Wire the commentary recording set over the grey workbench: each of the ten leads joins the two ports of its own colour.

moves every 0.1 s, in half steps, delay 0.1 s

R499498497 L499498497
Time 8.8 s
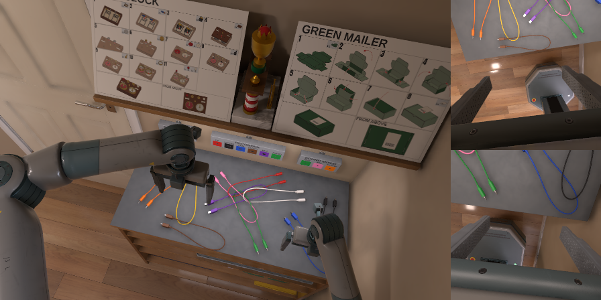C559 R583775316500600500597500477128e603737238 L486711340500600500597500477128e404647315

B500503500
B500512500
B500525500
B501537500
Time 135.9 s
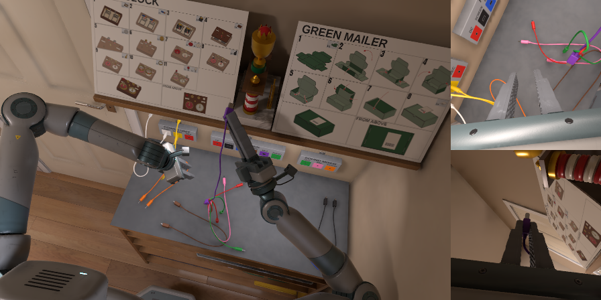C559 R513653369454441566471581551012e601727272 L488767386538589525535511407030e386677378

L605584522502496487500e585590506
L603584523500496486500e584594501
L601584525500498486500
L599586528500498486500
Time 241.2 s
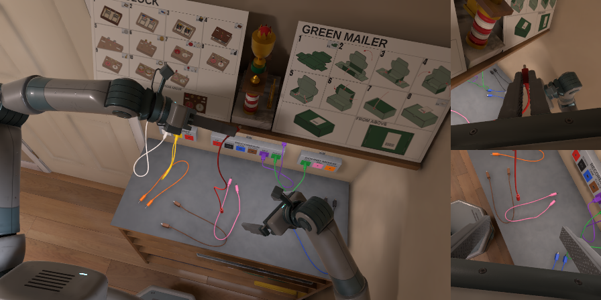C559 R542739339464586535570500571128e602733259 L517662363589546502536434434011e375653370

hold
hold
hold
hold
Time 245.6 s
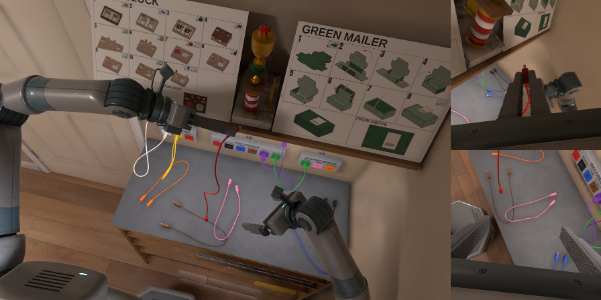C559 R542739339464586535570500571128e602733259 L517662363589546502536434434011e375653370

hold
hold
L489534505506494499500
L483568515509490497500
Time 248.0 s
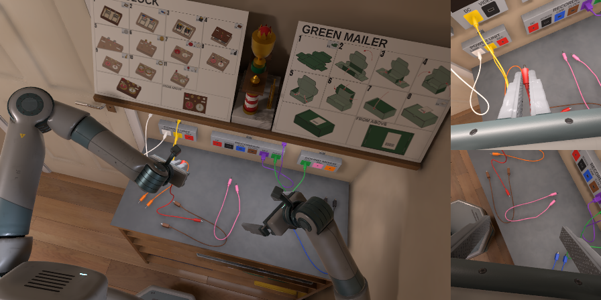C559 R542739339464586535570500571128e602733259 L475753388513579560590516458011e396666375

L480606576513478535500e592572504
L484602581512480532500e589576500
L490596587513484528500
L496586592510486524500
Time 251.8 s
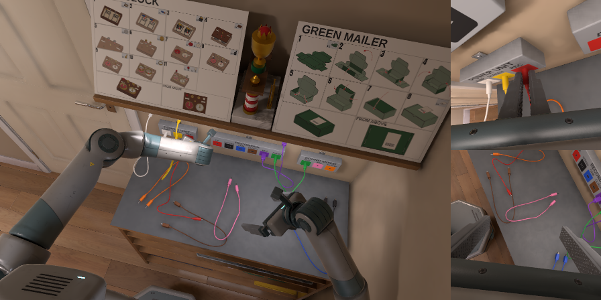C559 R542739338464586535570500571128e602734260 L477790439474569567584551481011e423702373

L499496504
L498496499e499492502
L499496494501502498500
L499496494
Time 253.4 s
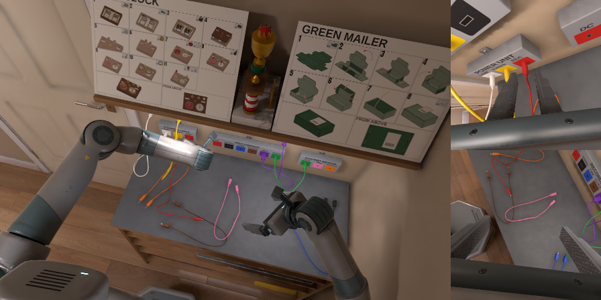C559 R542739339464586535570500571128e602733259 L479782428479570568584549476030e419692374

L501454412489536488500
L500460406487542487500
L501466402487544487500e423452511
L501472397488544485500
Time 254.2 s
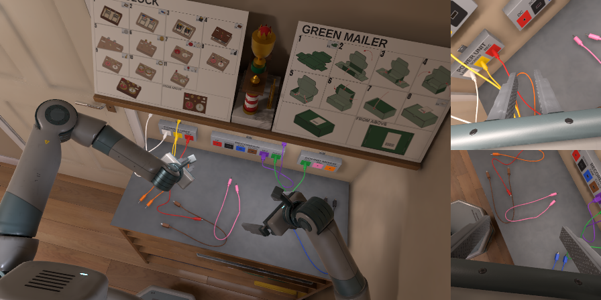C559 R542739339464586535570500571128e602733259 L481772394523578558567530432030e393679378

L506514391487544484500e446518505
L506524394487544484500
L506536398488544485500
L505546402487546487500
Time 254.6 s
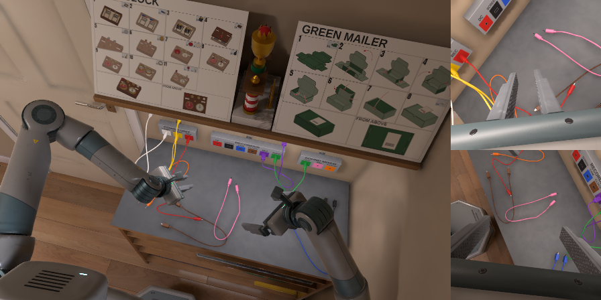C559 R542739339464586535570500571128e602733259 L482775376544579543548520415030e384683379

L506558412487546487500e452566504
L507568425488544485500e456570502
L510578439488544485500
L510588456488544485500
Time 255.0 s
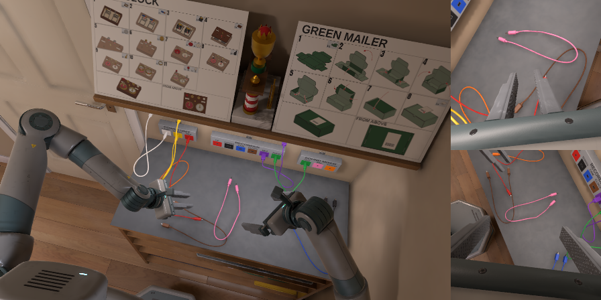C559 R542739339464586535570500571128e602733259 L484789361561577521521509403030e376695380

L511590473488544485500
L508588488488542485500
L506576499489536488500
L505556503492528490500
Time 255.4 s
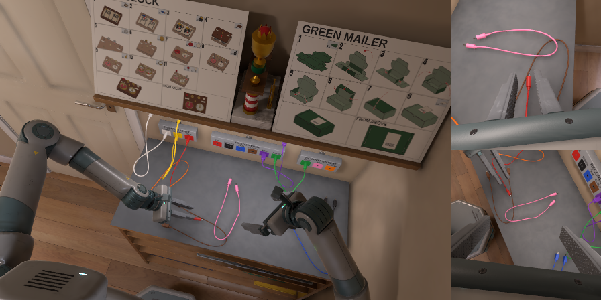C559 R542739339464586535570500571128e602733259 L486804360569572500498502400030e372706379

L503534502494518494500
L500516500
hold
hold
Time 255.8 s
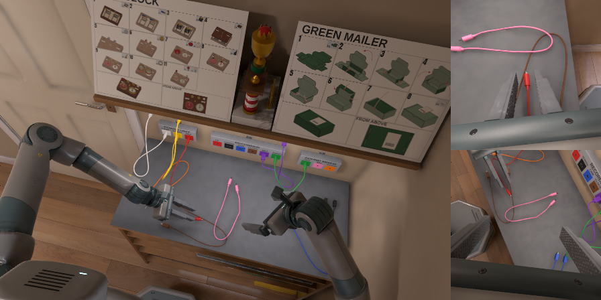C559 R542739339464586535570500571128e602733259 L486807360571571494492500400030e373708379

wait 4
L498498499
hold
hold
L507512500500500500495
L514526500
L517536499
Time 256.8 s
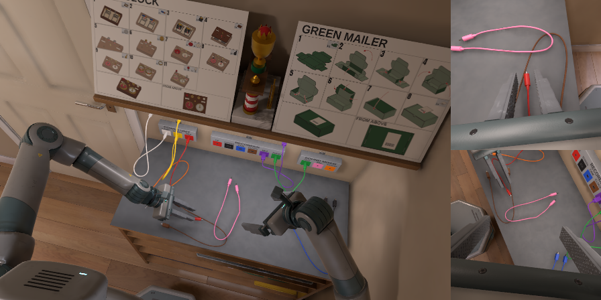C559 R542739339464586535570500571128e602733259 L487808360570571494492500400025e374709379

L516536498
L508534498
L504530498
L501524498
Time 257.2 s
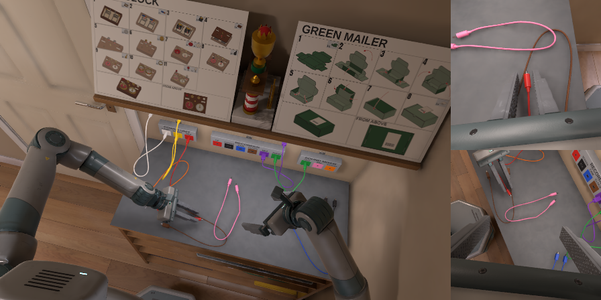C559 R542739339464586535570500571128e602733259 L490815360570571494492500400025e377715378

L501518498
hold
hold
hold
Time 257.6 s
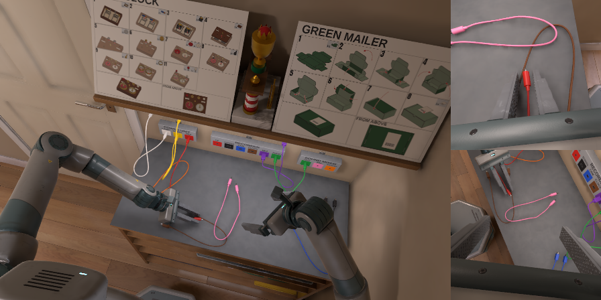C559 R542739339464586535570500571128e602733259 L490818360570571494492500400025e377718377

L498498499500500500475
hold
hold
hold
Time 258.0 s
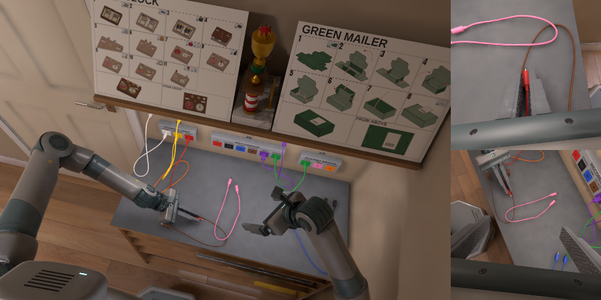C559 R542739339464586535570500571128e602733259 L490818360570571494492500400012e377718378

hold
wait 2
L498474499
L499448502500496500500
L501428510500486500500
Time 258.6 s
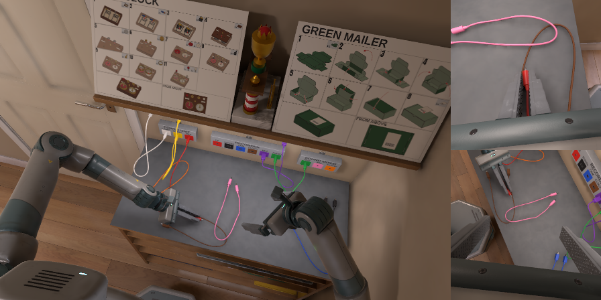C559 R542739339464586535570500571128e602733259 L490816360570571494492500400011e377715378

L503426517500478500500e489462505
L509434530500466500500e489480502
L513442545500458500500
L516452554499454502500
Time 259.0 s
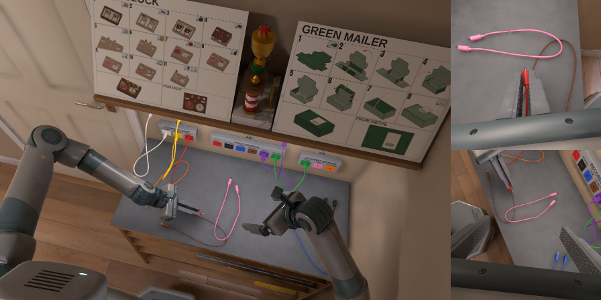C559 R542739339464586535570500571128e602733259 L491804364570571505507500400012e375710379

L516460562499452502500
L520464564499452502500
L519468566499452502500
L519470568499452502500e538508501
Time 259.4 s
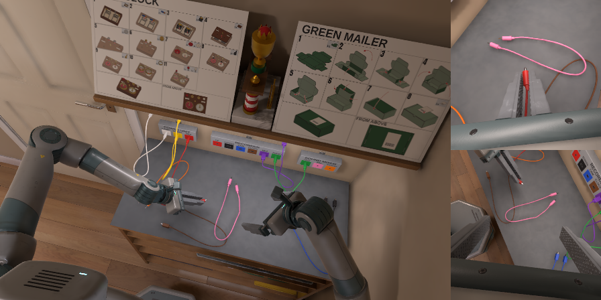C559 R542739339464586535570500571128e602733259 L495797375565572524535499406012e378712379

L516474569500452500500e545504501
L516476569500450500500
L516478569500450500500
L516480569501452503500
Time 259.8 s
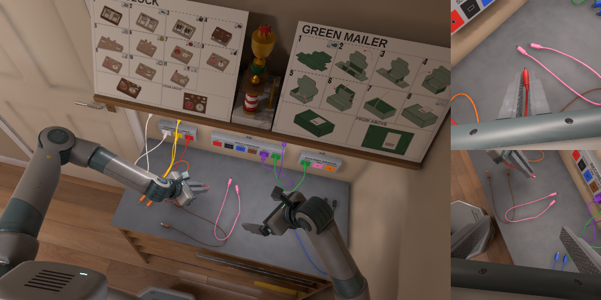C559 R542739339464586535570500571128e602733259 L498793387555573541561498421012e386713379

L515480570501452503500
L515480570499452502500e568498495
L514484569499452502500e569498494
L512484568499452502500e572502490
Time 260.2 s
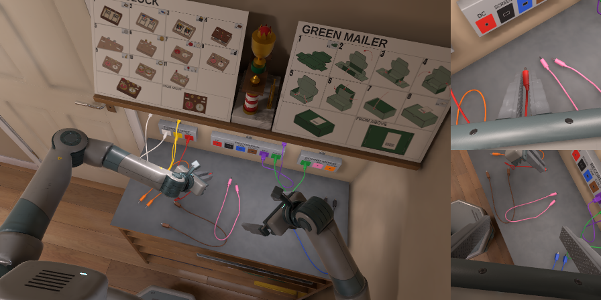C559 R542739339464586535570500571128e602733259 L502790400540574554581499442012e397713378

L510486567501452503500e574506487
L509488569499456502500e572506486
L509492569502460501500e570504485
L511494570500470500500
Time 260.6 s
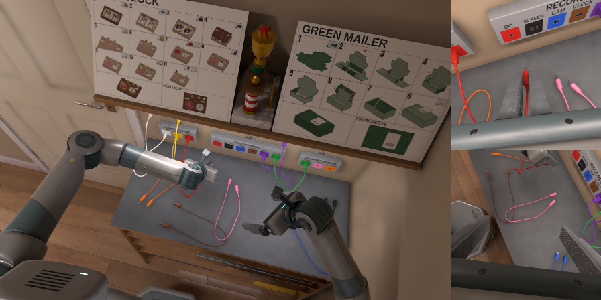C559 R542739339464586535570500571128e602733259 L504788412522575562594500467012e409714376

L511496565500482500500
L508496553500492500500
L504496537
L501496520
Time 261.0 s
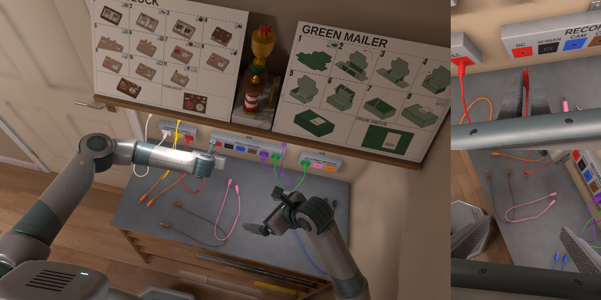C559 R542739339464586535570500571128e602733259 L506788423515575564597500477011e414714374

hold
hold
hold
L498498499504498498500
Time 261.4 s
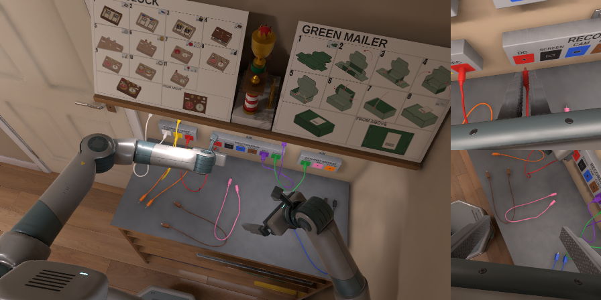C559 R542739339464586535570500571128e602733259 L506788425515575564597500477011e414714374

L500500500507498497500
L502500504
L502500508
L501496513
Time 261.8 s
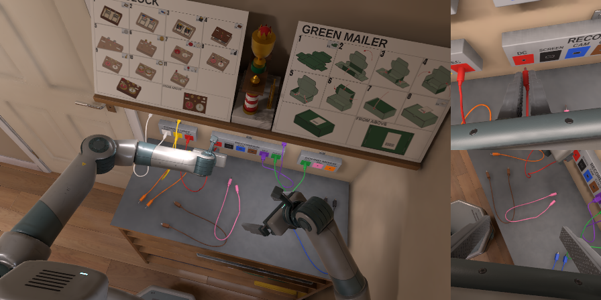C559 R542739339464586535570500571128e602733259 L507789426515573567598500478011e415715374

L501496517
L502496518
L502498518
L502498518e512498496
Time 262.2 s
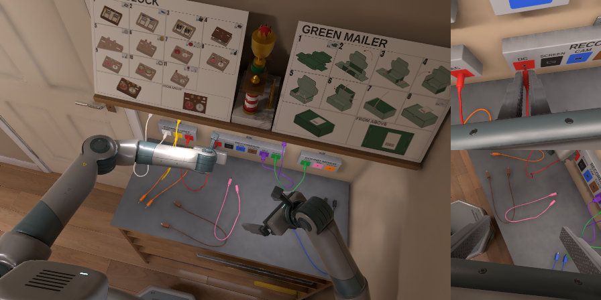C559 R542739339464586535570500571128e602733259 L508788429515573567598500478012e416716374

L501498517503500499500e509496497
L503496521
L502496526506500499500
L504498527
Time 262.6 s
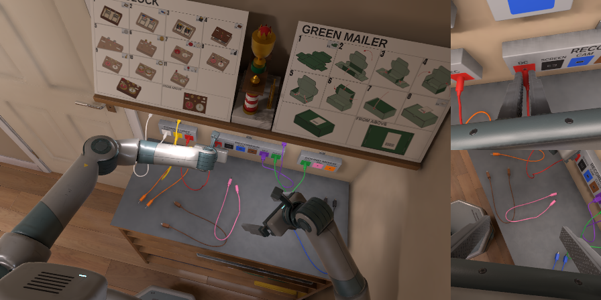C559 R542739338464586535570500571128e602733259 L508789431515574566598500478012e417715373

L503498528507502497500
L503496528
hold
L501496520
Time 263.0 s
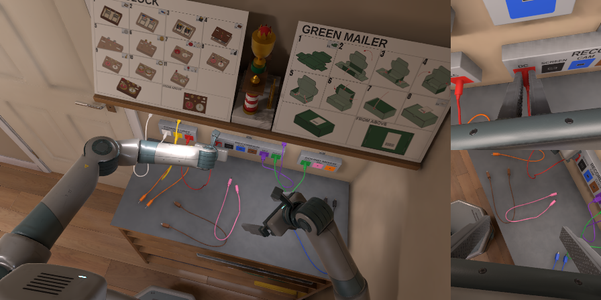C559 R542739338464586535570500571128e602733260 L508789432515573566597500478012e418715373

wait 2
L499496512506500499500
L498496506504500498500
L497496501503500499500
L496496495
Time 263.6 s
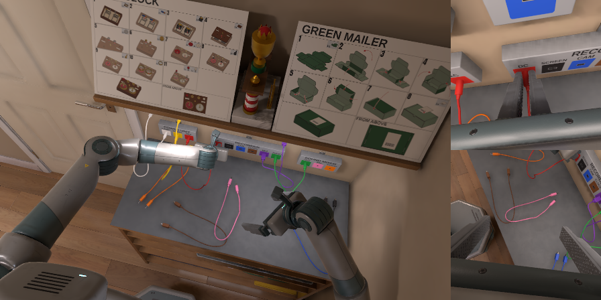C559 R542739339464586535570500571128e602733260 L508789432515573566597500478012e417715373

hold
L496496495
hold
hold
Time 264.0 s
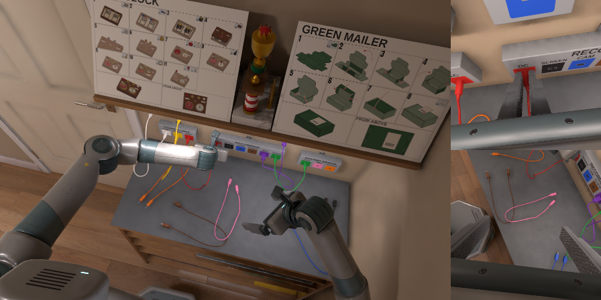C559 R542739339464586535570500571128e602733260 L508789432515573567597500478012e417715373

hold
L496496495498500499516
hold
hold
hold
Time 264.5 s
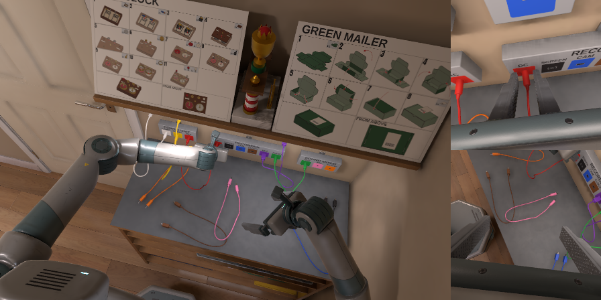C559 R542739339464586535570500571128e602733259 L508788431516573567597500478028e416715373

R502502501500502500460 L498494496
R527518513504510501460 L495480479
R556536528508518503460 L490464462
R583554539511526502460 L481450439499504502500e472466513
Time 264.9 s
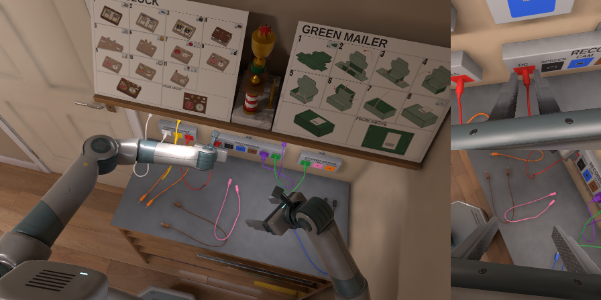C559 R545741340465586537572500569075e602735255 L508787430516573566597500478028e415714374

R596562543512532503460 L474446424499510502500e463460516
R601566546513534502482 L460446413498518503500e443454520
R603568547513534502500 L445448406497524505500e426454520
R600568548513534502500 L430444407496528507500e415448520
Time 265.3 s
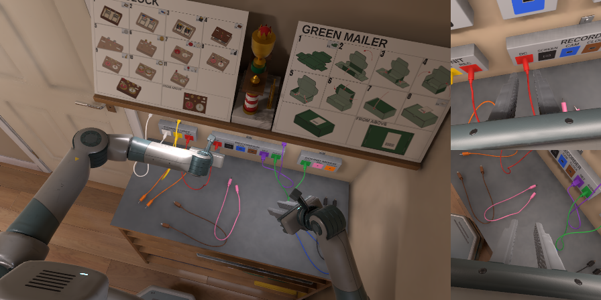C559 R562752348470582549583498555030e599743245 L503778417519574565596500471028e405706377

R601568546513536502500 L419440412494530508500
R601570546513536502500 L412438419493532507500
R601570546513536502500 L409432427493534507540
R601572546513536502500 L404430435493534507540e380432499
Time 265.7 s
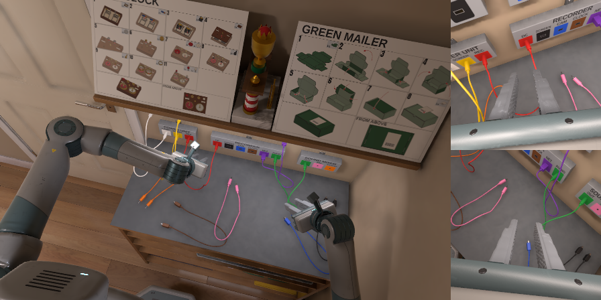C559 R579764357479577560593496537030e593753241 L490768402528576559589503454028e387696380

R600572545514534500500e459558504 L400428440493534507540
R601572544514534500500 L398426444493532507540
R599576542513536502500 L399426446493532507540
R598576544515536503500 L398424451494534508521
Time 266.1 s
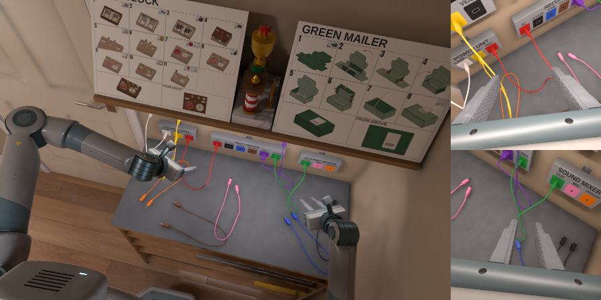C559 R600779365493571570599496514030e587762241 L471754391536580548576505435119e365685377

R596578543515536503500 L398424455494534508500
R593582541513536502500 L394424458493534507500e363440442
R589584540513536502500 L394422460493532507500
R578586535513534502500 L394420465493534507500
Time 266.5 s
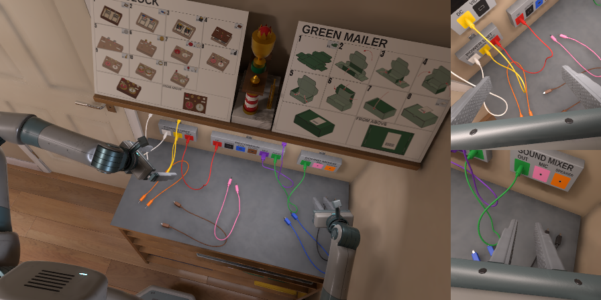C559 R615791372505566575600498496030e580770246 L455742384541582539563506423128e341674368

R566584530513530502500 L394420468493534507500
R548568522509524501500 L393420469493534507500
R530548516507518500500 L392418471493532507500
R514526507 L391418475494534506500
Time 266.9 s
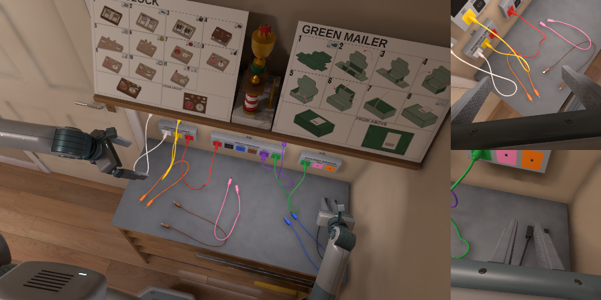C559 R626806377516561577598500480030e573776251 L437729379544586527546505411128e320670354

R503510502503506499500 L391418480494534506500
L391418487494534506500e430502429
L394416494493532507500
L402420506493532507500
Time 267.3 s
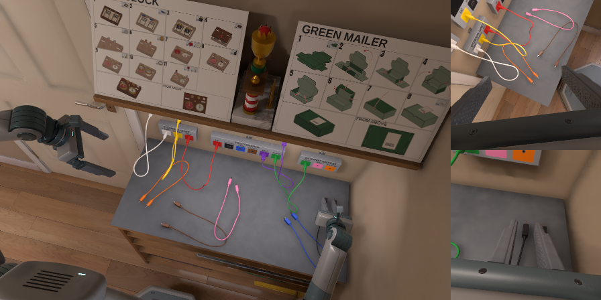C559 R627808377519560578597500476030e572777251 L418715376545588516527503404128e306671341

L413426519496530507500
L433442525497526505500
L453458524497518505500
L476478515498510503500
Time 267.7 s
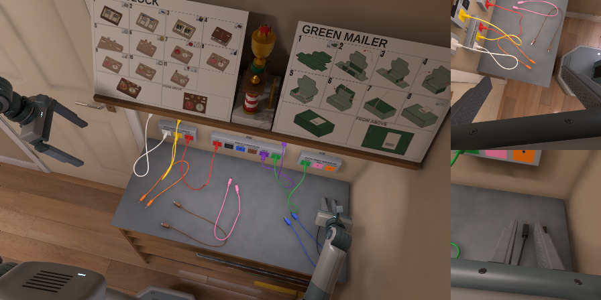C559 R627808377519560578597500476030e572777252 L404703379544590505510501401128e303671338

hold
L497496501
hold
hold
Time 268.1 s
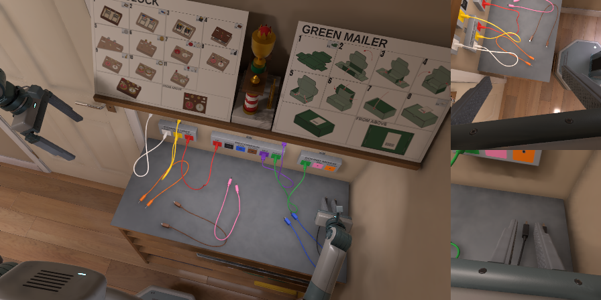C559 R627808377519560578597500476030e572778252 L402702380543590503507500400128e304670338

hold
hold
R503498499
R503496499
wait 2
